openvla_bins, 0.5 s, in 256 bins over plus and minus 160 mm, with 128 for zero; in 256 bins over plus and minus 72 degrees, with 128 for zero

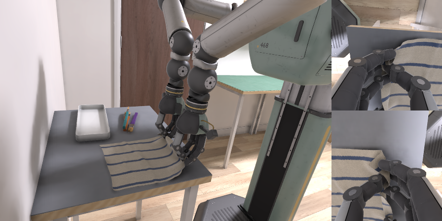R 5 84 723, -15 93 33, 91 0 41, 0, tips 0 -6 145, 23 -4 144, 0 9 149, -23 -6 144. L 57 136 600, -16 93 33, -91 -1 -41, 0, tips 0 3 144, 23 5 144, 0 -12 150, -23 6 144. Base. Camera 380, 9 -93 -36

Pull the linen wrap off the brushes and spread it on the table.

135 132 133 128 129 126 0 128 128 128 128 128 128 128 128 128 128 128 128 135 132 133 129 129 127 0 128 128 128 128 128 128 128 128 128 128 128 128 128 128 128
